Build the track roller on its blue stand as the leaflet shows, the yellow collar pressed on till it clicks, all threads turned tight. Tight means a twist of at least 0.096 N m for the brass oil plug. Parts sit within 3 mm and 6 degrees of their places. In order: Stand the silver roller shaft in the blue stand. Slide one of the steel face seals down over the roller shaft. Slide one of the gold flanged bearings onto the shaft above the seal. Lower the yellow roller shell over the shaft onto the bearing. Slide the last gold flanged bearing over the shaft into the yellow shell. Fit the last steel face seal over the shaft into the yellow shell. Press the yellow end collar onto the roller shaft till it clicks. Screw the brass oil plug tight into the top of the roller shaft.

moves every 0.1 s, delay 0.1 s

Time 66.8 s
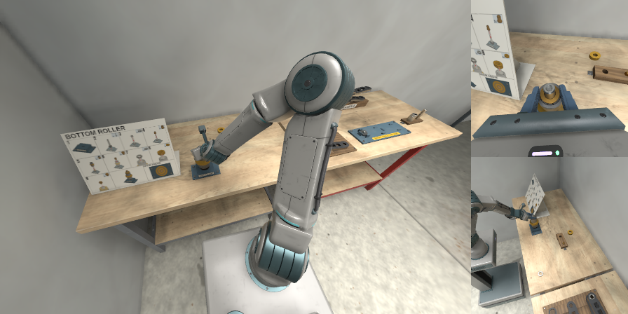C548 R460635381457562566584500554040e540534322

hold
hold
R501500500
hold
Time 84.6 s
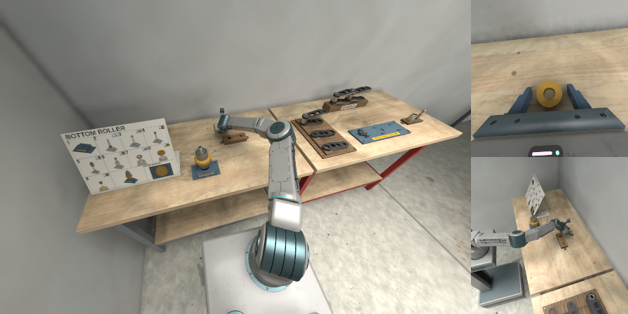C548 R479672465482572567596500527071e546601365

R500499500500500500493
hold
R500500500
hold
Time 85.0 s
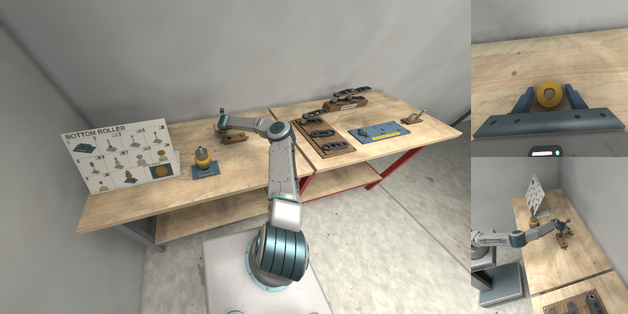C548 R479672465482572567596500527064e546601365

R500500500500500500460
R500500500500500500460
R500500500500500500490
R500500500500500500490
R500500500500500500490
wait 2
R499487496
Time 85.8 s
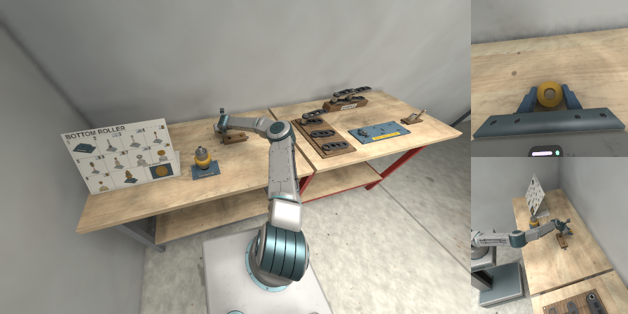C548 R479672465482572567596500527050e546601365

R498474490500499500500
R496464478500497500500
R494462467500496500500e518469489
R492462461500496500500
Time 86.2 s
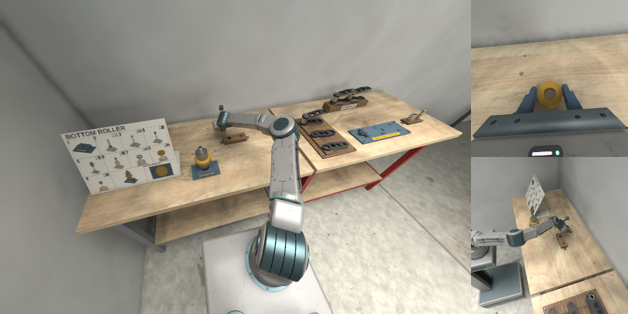C548 R478664460480572566596500528050e549594363

R492463460500496500500
R492464460500496500500
R491465460500496500500
R491466459500496500500e511471483
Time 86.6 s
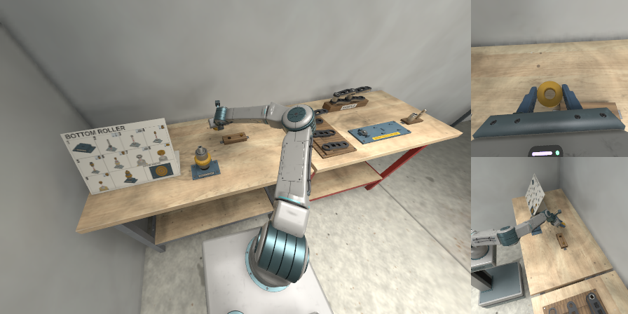C548 R474648444476572565594500534050e556579357

R491468457500495500500
R491470455500495500500
R490473454500495500500
R489476452500495499500e506476480
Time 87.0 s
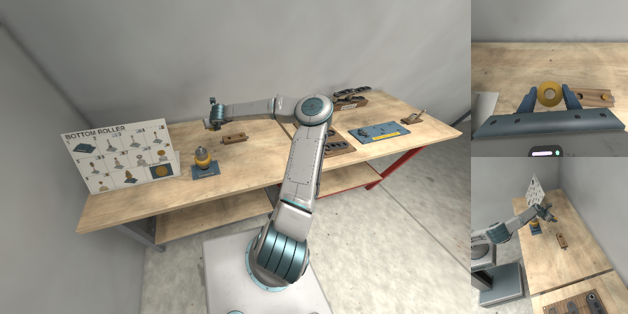C548 R470633423472572563591500541050e561563346

R489480451499495500500
R489483449499495500500
R489486449500494500500
R489489449500494500500e503483483
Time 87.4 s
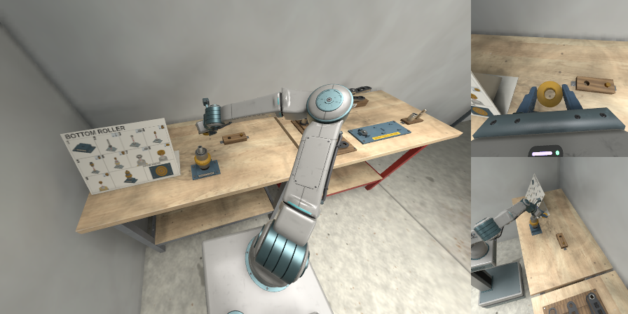C548 R465626405468572561589500547050e562556340

R490492451500495500500e502486486
R492498462500496500500
R494504475500497500500
R497504487
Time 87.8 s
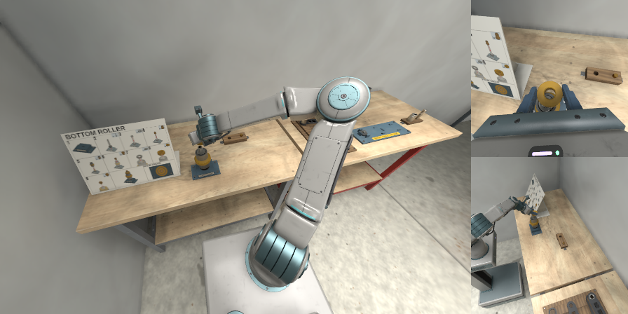C548 R461623385464572559585499553050e563549334

R499502494
hold
hold
R500500500
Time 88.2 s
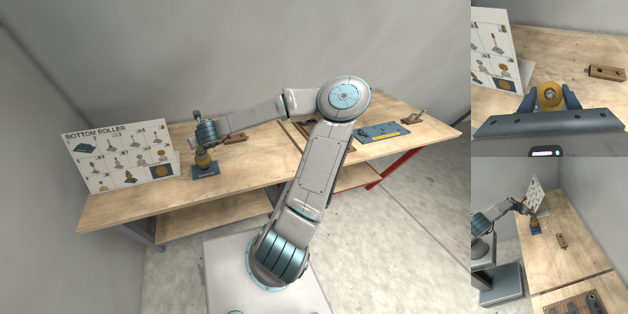C548 R460624381463573558584500554050e562549333

hold
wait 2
R499504502
R498509503
R498513502
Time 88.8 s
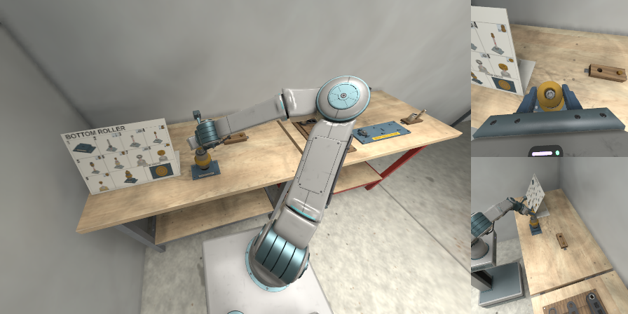C548 R460625382463573558584500554050e562549334

R499514501
R500514500e500510510
R500515500
R500513500
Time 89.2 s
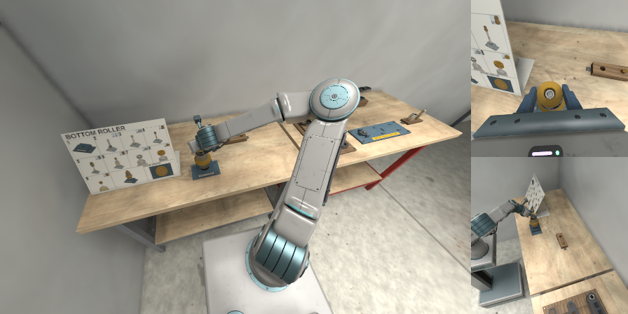C548 R460631382463573558584500554050e561553338

R500511500
R500509500
R500512500
hold
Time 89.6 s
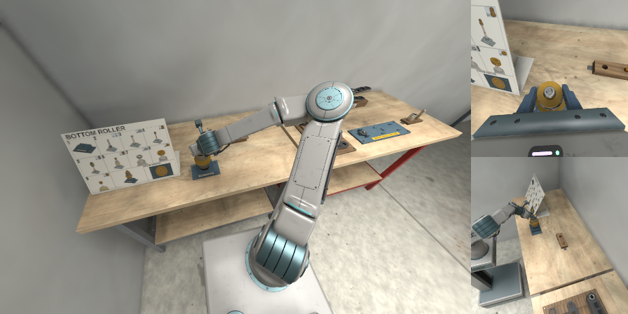C548 R460635383462571559584500554050e560555341

R500510501498500499500
hold
hold
R499504501
R499498501
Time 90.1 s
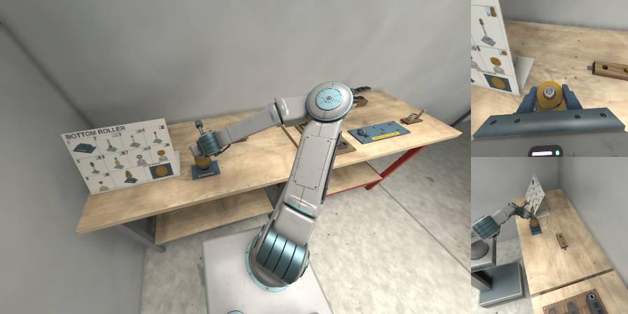C548 R460635383462571559584499554050e560555341

R499497500
hold
hold
hold
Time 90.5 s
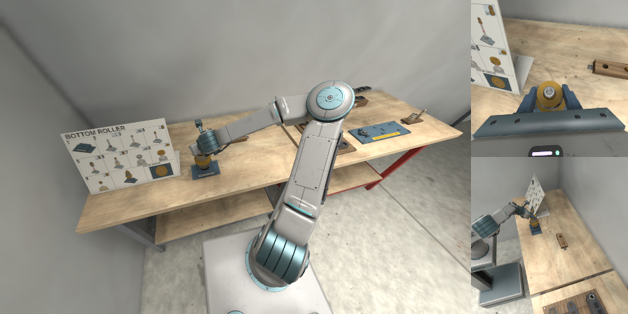C548 R460635382463572558584500554050e560554339

R499498501500500500532
hold
R500499500
hold
hold
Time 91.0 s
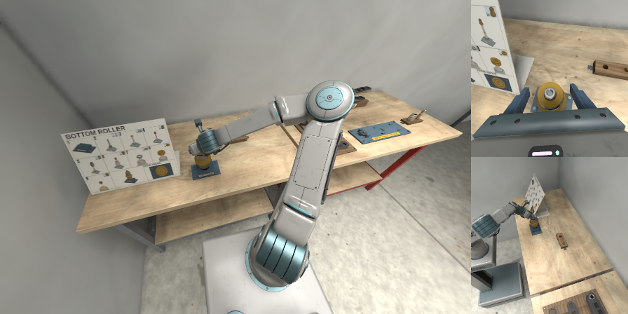C548 R460634382463572558584500554082e560554340

hold
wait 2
R500486501
R499474505499498500497e505489487
R496475518497490498500e508498494
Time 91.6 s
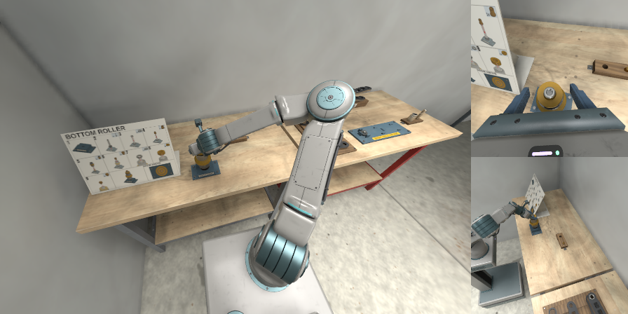C549 R460632382463573558584500554082e561553338

R494484534494482495495e510516510
R496494544493478494500e512539528
R499502544493475493496e509553537
R508510541493473491500e505557535
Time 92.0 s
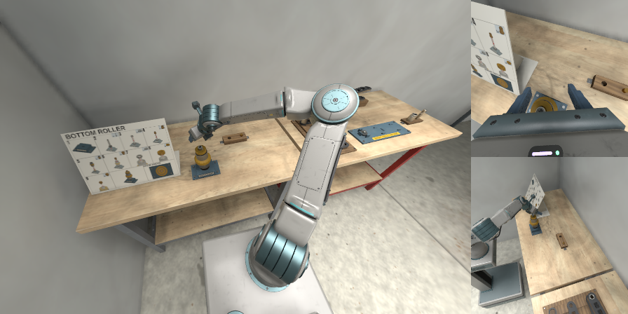C548 R458625395457579544571499571074e565559342

R518515538493470490495
R528519535495468489500
R534522533497467488495
R537523530498468488500
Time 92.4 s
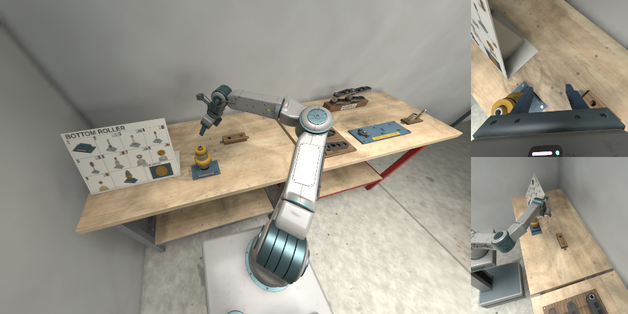C548 R466631412456588517536500593065e565582355

R540524529499469488495
R543524528501469487500
R544525528503469487496
R543524529504470488500
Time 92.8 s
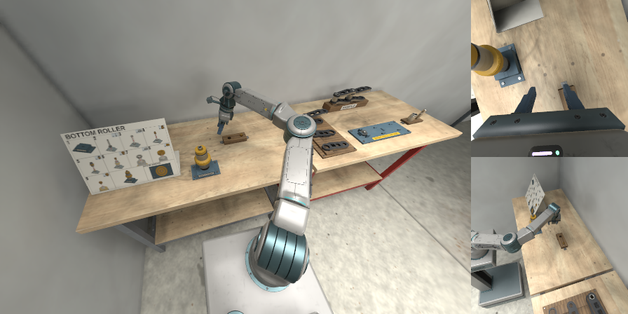C548 R483641424471596497490500599055e558592361

R544525530505471488496
R543523529507471488500
R540522528508472489500
R532517523507478492500
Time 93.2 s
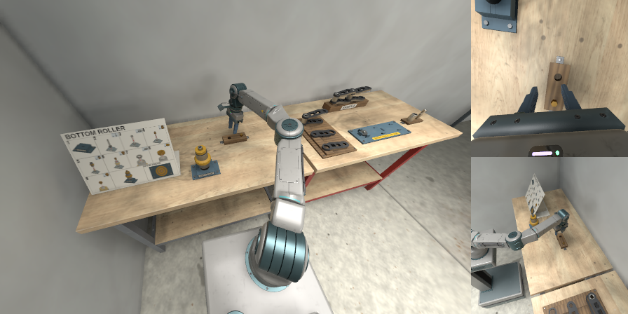C548 R501652436490599494449500586047e551597364

R522511516505485495500
R513505510504492497500
R506502505502496498500
R502501502
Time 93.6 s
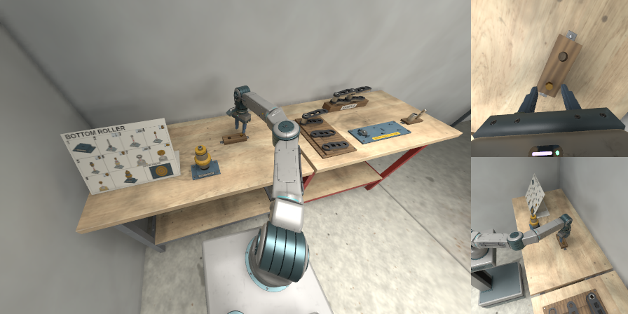C548 R512657443499600499430500571047e550600364

hold
hold
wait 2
R502511501501500500496
R503522502501500500489
